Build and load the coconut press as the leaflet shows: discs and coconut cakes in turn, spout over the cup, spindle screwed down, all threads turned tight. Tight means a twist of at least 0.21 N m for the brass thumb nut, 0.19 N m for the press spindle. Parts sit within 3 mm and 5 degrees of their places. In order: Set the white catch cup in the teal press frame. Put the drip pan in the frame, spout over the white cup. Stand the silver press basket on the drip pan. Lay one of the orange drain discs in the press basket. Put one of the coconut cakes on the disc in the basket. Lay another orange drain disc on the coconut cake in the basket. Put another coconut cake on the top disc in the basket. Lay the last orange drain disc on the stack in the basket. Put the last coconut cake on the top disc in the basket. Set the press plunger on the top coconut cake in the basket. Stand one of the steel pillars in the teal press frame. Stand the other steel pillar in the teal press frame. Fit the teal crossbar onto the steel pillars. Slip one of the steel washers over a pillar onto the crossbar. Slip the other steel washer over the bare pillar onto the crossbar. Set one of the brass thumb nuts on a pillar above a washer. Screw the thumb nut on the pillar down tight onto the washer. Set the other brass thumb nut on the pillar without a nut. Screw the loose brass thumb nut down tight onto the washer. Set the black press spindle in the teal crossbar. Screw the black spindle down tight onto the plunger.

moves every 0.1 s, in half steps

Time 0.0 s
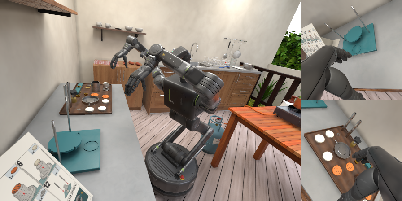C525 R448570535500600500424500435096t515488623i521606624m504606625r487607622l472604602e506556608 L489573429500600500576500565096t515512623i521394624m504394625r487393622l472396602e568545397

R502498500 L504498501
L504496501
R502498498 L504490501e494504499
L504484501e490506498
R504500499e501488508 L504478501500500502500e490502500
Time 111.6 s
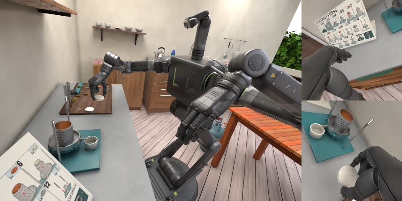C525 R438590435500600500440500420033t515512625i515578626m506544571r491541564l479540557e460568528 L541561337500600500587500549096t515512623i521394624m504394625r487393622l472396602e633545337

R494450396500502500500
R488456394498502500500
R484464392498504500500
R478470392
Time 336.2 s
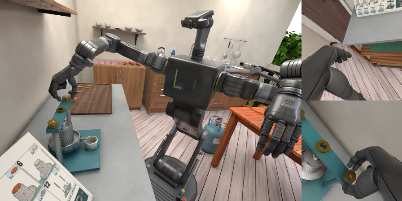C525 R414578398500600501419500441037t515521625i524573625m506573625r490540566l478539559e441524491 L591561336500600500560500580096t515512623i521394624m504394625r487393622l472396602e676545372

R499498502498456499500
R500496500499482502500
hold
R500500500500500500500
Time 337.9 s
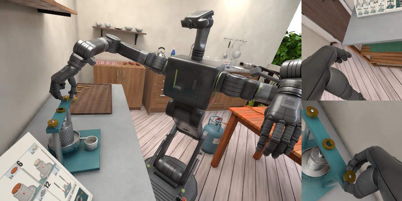C525 R414578398500600500432500426023t515525624i524562626m506565625r490540566l478539559e441525495 L591561336500600500560500580096t515512623i521394624m504394625r487393622l472396602e676545372

R502498501500502500500t501517496i498493497m500490497r500500497
R502500501500524500500t501517495i499491496m500491496r500500497l501501497
R499500502500548500500t502520494i499490496m499489495r500500497
R499498502500560500500t503521493i498490496m499488495r500500497l501500498
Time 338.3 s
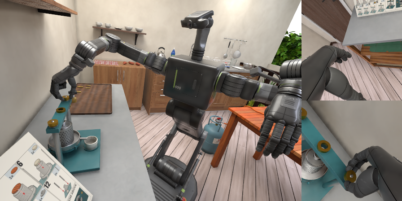C525 R414578398500600500418500443020t512528624i524560625m506565625r490540562l479540556e441524492 L591561336500600500560500580096t515512623i521394624m504394625r487393622l472396602e676545372

R499498502500562500500t505524492i498489496m499485494r500500497l500500498
R498498504500542500500t508527490i498488496m499483493r500500497l500500498
R498498506500518500500t511530488i498488495m499480491l500500498
R498498506t513530488i497490496r500501497l500501498
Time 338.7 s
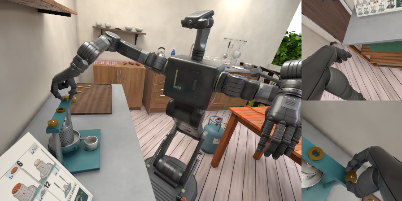C525 R415578397500600499407499464018t509528623i524558624m507566626r490540559l479540553e442522486 L591561335500600500560500580096t515512623i521394624m504394625r487393622l472396602e676545372

Rl500501498
R498498506t511524492i498492497m498483493
Rt504510498i500496499m499493498r500500501l500499500
Rt500499500i501500500m500501500l500499501
Rt500499500i500501500r500499501
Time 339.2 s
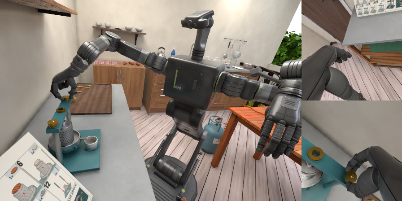C525 R414578397500600499407499465022t508527623i525559625m508567626r490541558l478540553e442521486 L591561335500600500560500580096t515512623i521394624m504394625r487393622l472396602e676545372

Rt500498500i500502500m500501500
Rt500498500i500502500m500502500
Rt501496500i500506500m500504500r500500501l501500501
Rt504494500i500512500m499506499r500500502l501499502
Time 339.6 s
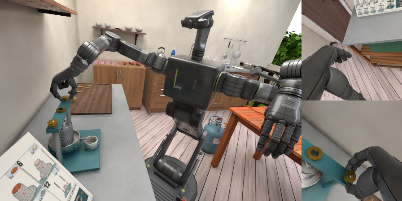C525 R414578398500600500406500465029t509523623i525565625m508571626r490540559l479540553e442521486 L591561336500600500560500580096t515512623i521394624m504394625r487393622l472396602e676545372

Rt505496501i500513500m499504499r500501505l501498503
Rt505498501i499507501l500500504
Ri499501500m499500500r500500504
Rl500501503
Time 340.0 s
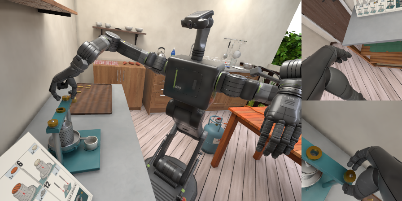C525 R414578398500600500406500465038t514520624i524573625m506573625r490540565l479539558e442521486 L591561336500600500560500580096t515512623i521394624m504394625r487393622l472396602e676545372

Ri499499500r500500502
hold
Rt501500500
R500498500500496500500
R500500500500472500500e500502522
R501500503500444500500
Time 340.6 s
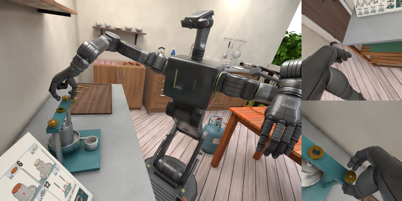C525 R414578398500600500410500457038t515520624i523573625m506573625r490541566l479539559e442522488 L591561336500600500560500580096t515512623i521394624m504394625r487393622l472396602e676545372

R500498504500428500500
R500498504500424500500
R499498502500422500500
R499498502498428499500e497520518
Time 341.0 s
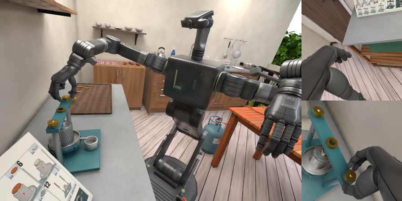C525 R415578398500600501444500417038t515520624i523573625m506573625r490541566l479539559e441527496 L591561336500600500560500580096t515512623i521394624m504394625r487393622l472396602e676545372

R500498500498452499500
R500498500500480500500
R500498500
hold
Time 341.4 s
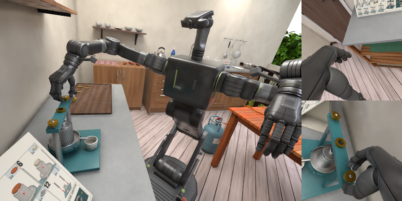C525 R414577398500600500464500407038t515520624i523573625m506573625r490541566l479539559e441529497 L591561336500600500560500580096t515512623i521394624m504394625r487393622l472396602e676545372

Rt500503500i500498500m500498500
Rt500505500i500495500m500495500
Rt500505500i500495500m500495500
Rt500505500i500495500m500495500
Rt500504500i500495500m500495500
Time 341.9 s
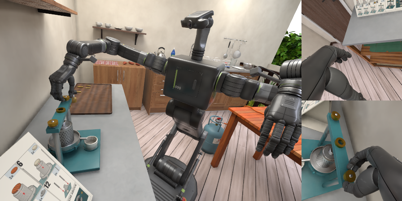C525 R414578398500600500464500407028t515525625i523568625m506568625r490541566l479539559e441529497 L591561336500600500560500580096t515512623i521394624m504394625r487393622l472396602e676545372

Rt500499500i500495500m500495500
Rt500499500i500495500m500499500
Rt500506499i500498499m500497499
Rt501520494i499492497m500492496r500500498l500500499
Rt502527491i498489496m499488495r500500497l501500497
